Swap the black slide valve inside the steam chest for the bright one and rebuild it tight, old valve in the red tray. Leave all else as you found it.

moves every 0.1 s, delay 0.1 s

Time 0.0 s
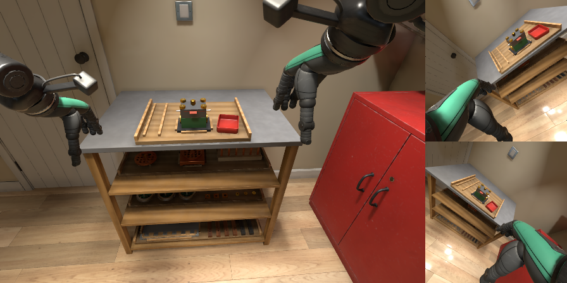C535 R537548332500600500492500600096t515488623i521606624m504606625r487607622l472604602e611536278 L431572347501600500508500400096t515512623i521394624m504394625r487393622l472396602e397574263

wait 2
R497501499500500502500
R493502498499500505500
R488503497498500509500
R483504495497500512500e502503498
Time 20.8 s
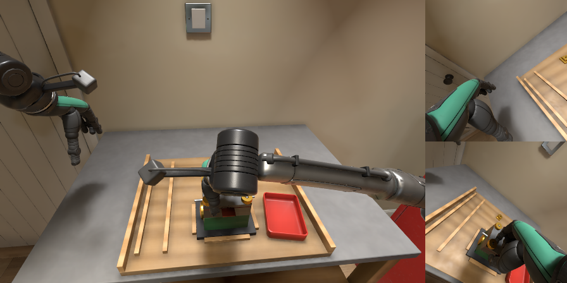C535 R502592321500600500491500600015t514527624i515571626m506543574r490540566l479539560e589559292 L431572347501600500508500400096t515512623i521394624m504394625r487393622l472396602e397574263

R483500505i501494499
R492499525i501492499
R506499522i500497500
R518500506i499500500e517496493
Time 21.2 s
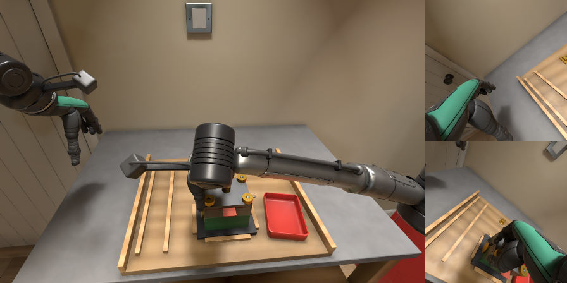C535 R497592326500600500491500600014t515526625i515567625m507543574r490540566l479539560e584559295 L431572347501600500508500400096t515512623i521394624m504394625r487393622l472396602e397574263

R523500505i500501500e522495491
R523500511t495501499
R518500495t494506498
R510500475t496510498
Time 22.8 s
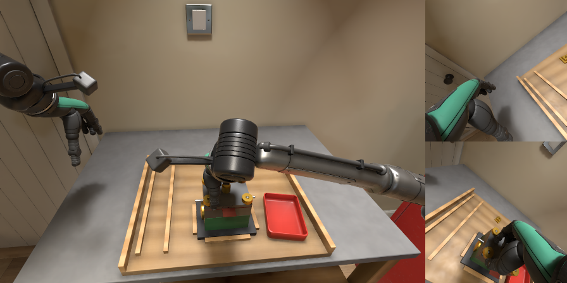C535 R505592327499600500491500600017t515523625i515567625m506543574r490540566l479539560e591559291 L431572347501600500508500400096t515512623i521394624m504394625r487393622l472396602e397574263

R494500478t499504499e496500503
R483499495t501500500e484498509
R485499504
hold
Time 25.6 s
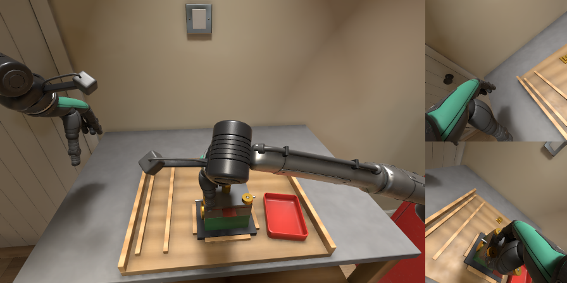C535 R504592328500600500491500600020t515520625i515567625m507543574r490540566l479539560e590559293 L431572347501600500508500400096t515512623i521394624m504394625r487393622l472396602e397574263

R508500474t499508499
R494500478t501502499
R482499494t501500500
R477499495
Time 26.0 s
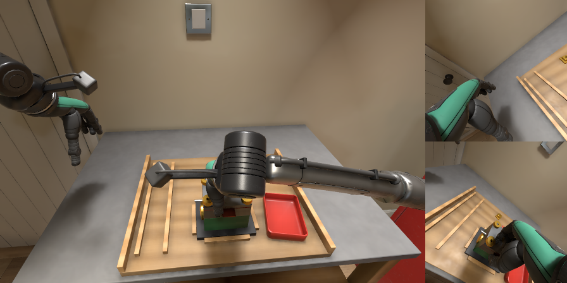C535 R502592322499600500491500600015t515527624i515570625m506543574r490540566l479539560e589560292 L431572347501600500508500400096t515512623i521394624m504394625r487393622l472396602e397574263

R479500488
R485500505i500494500e485497507
R493500526e492494505
R506499522i500498500
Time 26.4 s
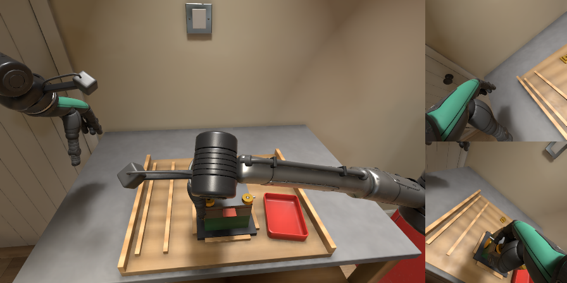C535 R496592325500600500491500600014t515526624i515568626m507543574r490540566l479539560e583559296 L431572347501600500508500400096t515512623i521394624m504394625r487393622l472396602e397574263

R518500506
R523500505i500501500
R523500511i500501500
R517500496t497507499
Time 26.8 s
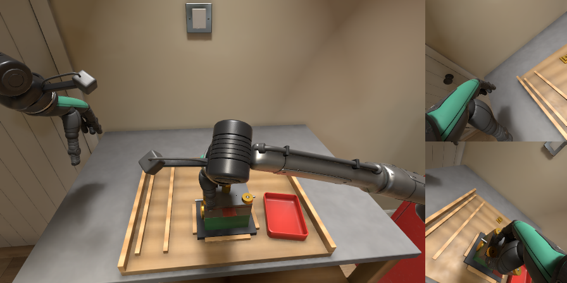C535 R504592328500600500491500600019t514521625i515568626m507543574r490540566l479539560e590558293 L431572347501600500508500400096t515512623i521394624m504394625r487393622l472396602e397574263

R508500475t500507499
R494500477t500502500
R483499495t501500500
R485498507
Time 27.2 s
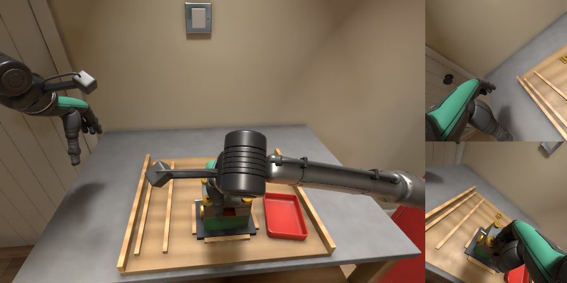C535 R503592322499600500491500600015t515527624i515570626m506543574r490540566l479539560e589560292 L431572347501600500508500400096t515512623i521394624m504394625r487393622l472396602e397574263

R493497508t500499500
R499497505
hold
hold
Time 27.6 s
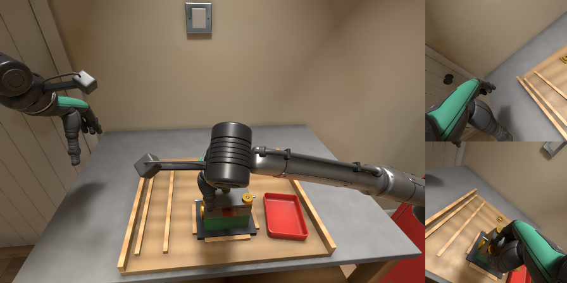C535 R501591324500600500491500600015t515526624i515568626m506543574r490540566l479539560e587559293 L431572347501600500508500400096t515512623i521394624m504394625r487393622l472396602e397574263

Rt500503500i500497500
Rt500505500i500494500
R500500500t500505500
Rt500502500i500494500
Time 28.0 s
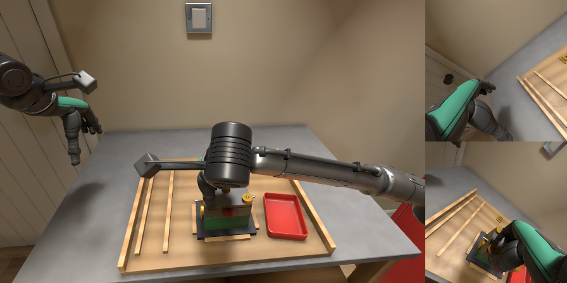C535 R501591324500600500491500600010t515529625i515564626m507543574r490540566l479539560e587559293 L431572347501600500508500400096t515512623i521394624m504394625r487393622l472396602e397574263

Rt500503499i500496499r500500499
Rt501508497i501492497m500500497r500500498l500500498
Rt501513496i502488496r500500497
Rt501513496m500500497r500500497l501500497
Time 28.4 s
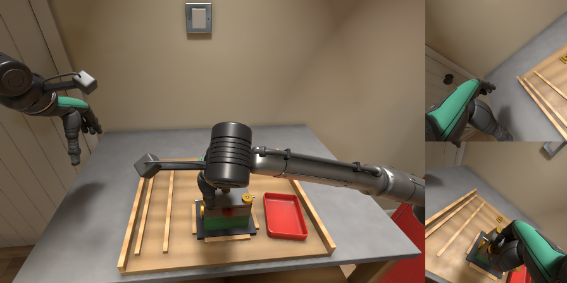C535 R501591324500600500491500600008t515530624i515562625m507543572r490540564l479539558e587559293 L431572347501600500508500400096t515512623i521394624m504394625r487393622l472396602e397574263

R500499500500499500500t501513497m500500497r500500497
R500499500500494500500i502488496m500500497r500500497l501501497e505495498
R500498500500490500500m500500497r500500497
R500496500500490500500
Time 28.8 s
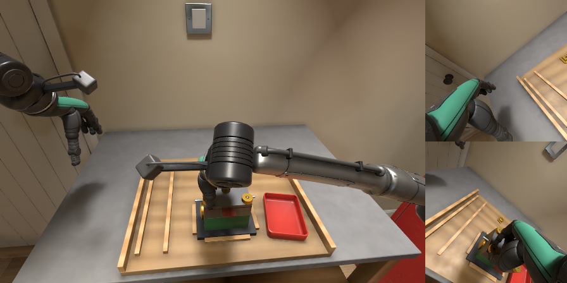C535 R501591324500600500486500599008t515530624i515562625m507544569r490540561l479540555e588559293 L431572347501600500508500400096t515512623i521394624m504394625r487393622l472396602e397574263

R500495500500493500500m500500497r500501497l500500498
hold
Rm500500497r500501497l500500498
hold
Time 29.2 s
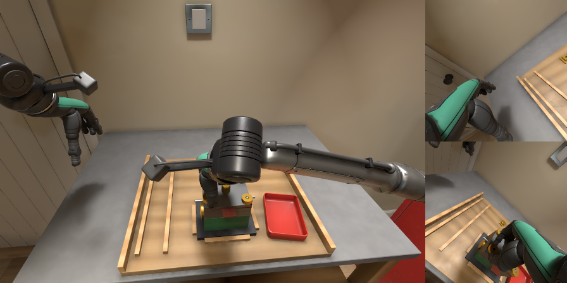C535 R501590324500600500477500597008t515530624i515562625m507544566r490541558l479540553e590558292 L431572347501600500508500400096t515512623i521394624m504394625r487393622l472396602e397574263

Rm500501498r499501498l500501499
R500499499
R500496499500502500500
R500492501500503500500m500501499r500501499l500501499
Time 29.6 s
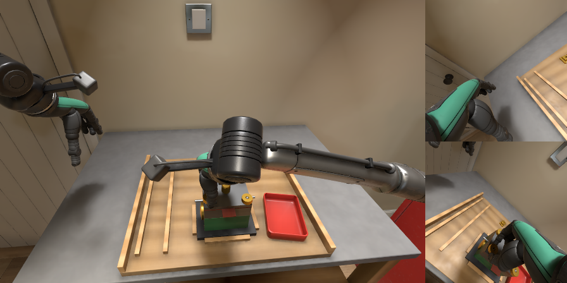C535 R501589324500600500478500598008t515530624i515562625m507545564r490542556l478541552e590558292 L431572347501600500508500400096t515512623i521394624m504394625r487393622l472396602e397574263

R502487506500503500500
R504483514500502500500
R508485528500502500500
R512491541500503500500
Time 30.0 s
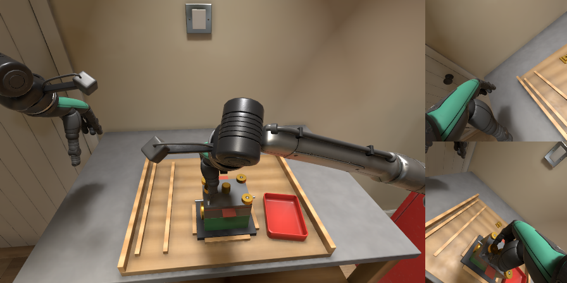C535 R502584328500600500481500598008t515530624i515562625m507545563r490543556l478542551e590556293 L431572347501600500508500400096t515512623i521394624m504394625r487393622l472396602e397574263

R514503548500504500500
R514514548500503500500e501501500
R513524545500503500500e500504499
R513531542501503500500
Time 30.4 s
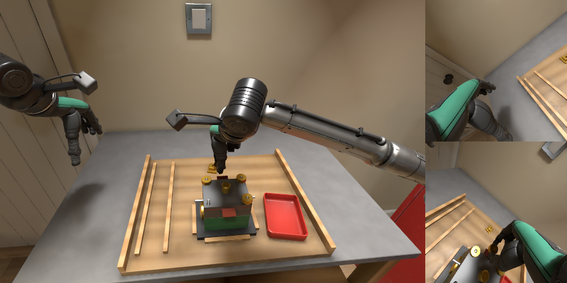C535 R508588349500600499486501599008t515530624i515562625m507546563r490543556l478542551e589555293 L431572347501600500508500400096t515512623i521394624m504394625r487393622l472396602e397574263

R511538536501503500500
R509544531501502500500
R507544527501502500500
R506542524
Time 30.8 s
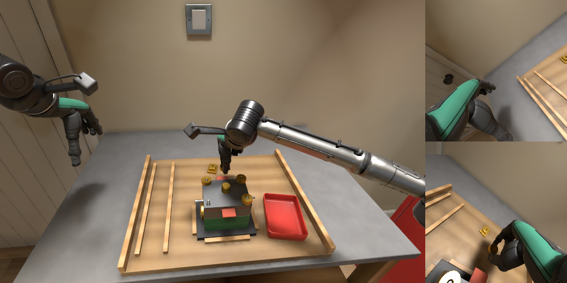C535 R512605363500600499490501599008t515530624i515562625m507546563r490543556l478542551e587561293 L431572347501600500508500400096t515512623i521394624m504394625r487393622l472396602e397574263

R504534515501501500500
R502525506e498507499
R500515501
R500509500
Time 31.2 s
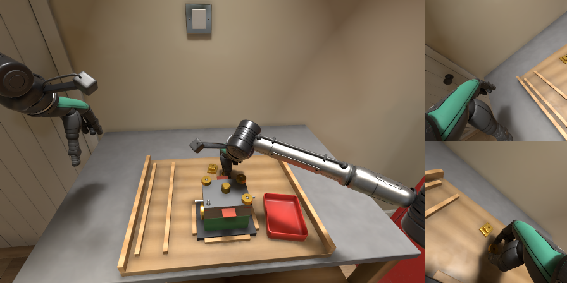C535 R514616367500600499491501600008t515530624i515562625m507546563r490543556l478542551e585565293 L431572347501600500508500400096t515512623i521394624m504394625r487393622l472396602e397574263

hold
Rt501510497i501491497
Rt500503499i500497499
Rt500499500i500501500
Rt500499500i500501500
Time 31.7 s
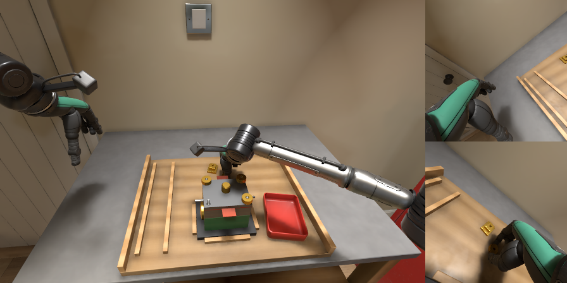C535 R513617367500600500491500600010t515529624i515563625m507546563r490543556l478542551e585565292 L431572347501600500508500400096t515512623i521394624m504394625r487393622l472396602e397574263

Rt500498500i500502500
Rt500498500i500503500
Rt500495500i500506500m500500502r500499502l500499501
Rt501494500i500508500m500501504r500497503
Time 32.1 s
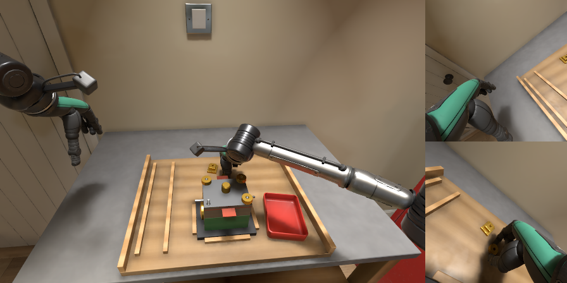C535 R513617367500600500491500600014t515526624i515566625m507545563r490542556l478542551e585565292 L431572347501600500508500400096t515512623i521394624m504394625r487393622l472396602e397574263

Rt501494500i500507500m500498507r500498506l501498505
Rt500498500i499505500m499498507r500499504l501499503
Rt500501500m499498506r500500503l501499506
Rt500503500i500502500m500500504r500500505l500499505
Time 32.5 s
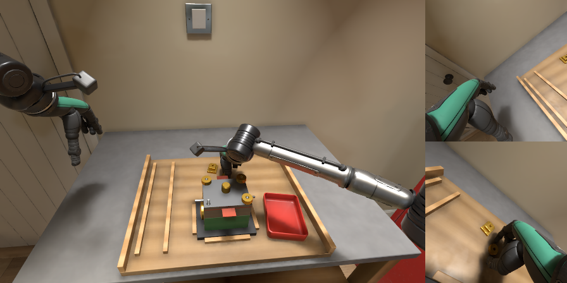C535 R513617367500600500491500600021t515522624i515573625m506543572r490540561l479540556e585565292 L431572347501600500508500400096t515512623i521394624m504394625r487393622l472396602e397574263

R500499500t500507499i501495500m500500501r500500504l500500503
Rt500512498i501489499m500500497r500501499l500501498
Rt500512497i501487498r500500497l501501497
Rt500495501i500502501m500500502r500500502l500500501
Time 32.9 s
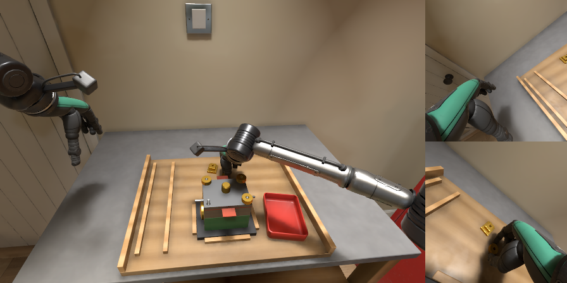C535 R513617367500600500491500600008t515531623i516566624m506543570r490540563l479540557e585565292 L431572347501600500508500400096t515512623i521394624m504394625r487393622l472396602e397574263

Rt500490502i499506501m500500502r500500502l500500502
Rt500489502i499507501m500500502r500500502l500500502
R500497500t500496500i500502500m500500502r500500501l500500501
R500489499
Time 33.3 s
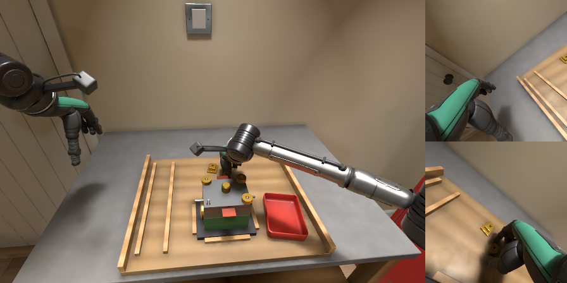C535 R513616367500600500491500600021t515521625i515572626m506543573r490540565l478540559e585565292 L431572347501600500508500400096t515512623i521394624m504394625r487393622l472396602e397574263

R500479498t500505500i500497500l501499501
R501472493t500506499i500496499m500501500l501499500
R503469487t500509499i500493499m500500498r500500498l501500498
R505463481t500501500i500499500m500501500r500500501l500500499e514485498
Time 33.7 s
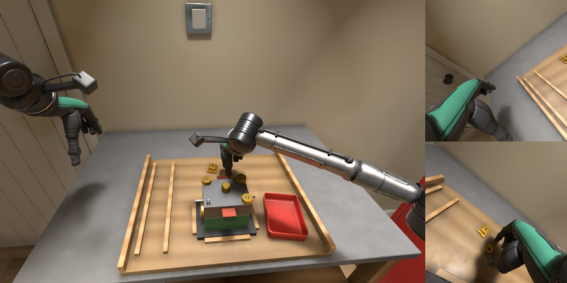C535 R514606365500600500491500600013t515527624i516568625m506543574r490540565l479539559e587562292 L431572347501600500508500400096t515512623i521394624m504394625r487393622l472396602e397574263

R506459475t500503499i500496499m500500499r500500499e516483497
R506459470t500497501i500501501m500500501r500500501l500500501e517484495
R507463465l500500501
R508472459
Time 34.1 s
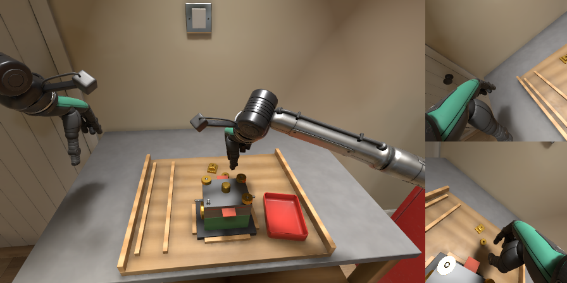C535 R516590353500600500491499600013t515527624i516568626m506543574r490540566l479539559e594555290 L431572347501600500508500400096t515512623i521394624m504394625r487393622l472396602e397574263

R510482454t500499500
R510492451499500500500
R510497452
R508500459e516497487
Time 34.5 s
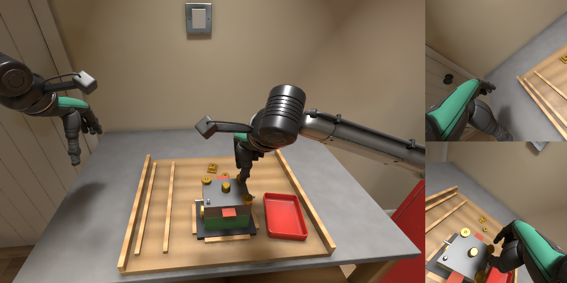C535 R520585334500600501491499600014t515526624i516568626m506543574r490540566l479539559e603555284 L431572347501600500508500400096t515512623i521394624m504394625r487393622l472396602e397574263

R506500470
R503500484
R501501494
hold
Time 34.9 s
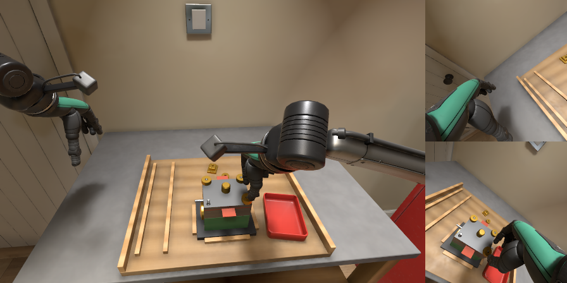C535 R522585326500600500491500600014t515526624i516568626m506543574r490540566l479539559e606554282 L431572347501600500508500400096t515512623i521394624m504394625r487393622l472396602e397574263

hold
R499508500
R499516499
R500518499
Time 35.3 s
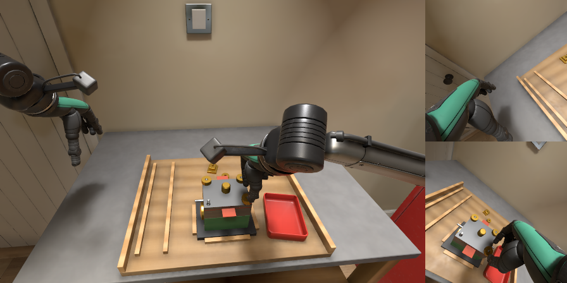C535 R522588326500600500491500600014t515526624i516568626m506543574r490540566l479539559e606555282 L431572347501600500508500400096t515512623i521394624m504394625r487393622l472396602e397574263

R501513499
R500507497
R499502493
R493500486
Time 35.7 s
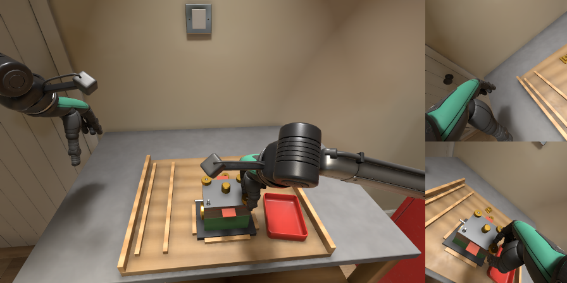C535 R522592324500600500491500600015t515526624i515569626m506543574r490540566l479539559e607557280 L431572347501600500508500400096t515512623i521394624m504394625r487393622l472396602e397574263

R486499485
R485500504i500495499
R491500526i500492498e489498510
R505499522i500497499
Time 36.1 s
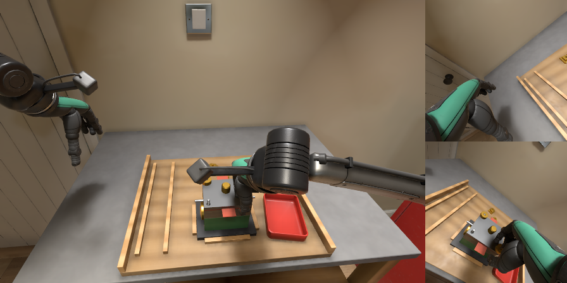C535 R517592326500600500491500600014t515526624i515568625m506543574r490540566l479539559e602558284 L431572347501600500508500400096t515512623i521394624m504394625r487393622l472396602e397574263

R518499506i499500500
R523500504i500501500
R523500511t495501500
R518500495t494506499
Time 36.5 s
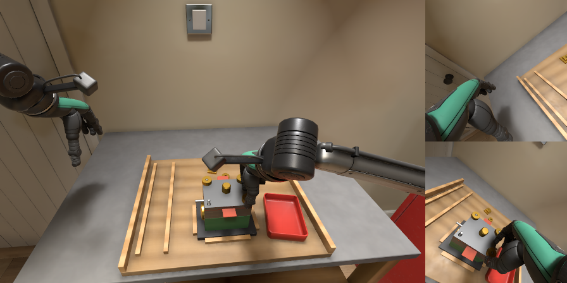C535 R523592329500600499491501600022t519519625i515568625m506543574r490540566l479539559e606556281 L431572347501600500508500400096t515512623i521394624m504394625r487393622l472396602e397574263

R510500475t496510498
R494500478t499504499
R482499494t501500500
R477499494
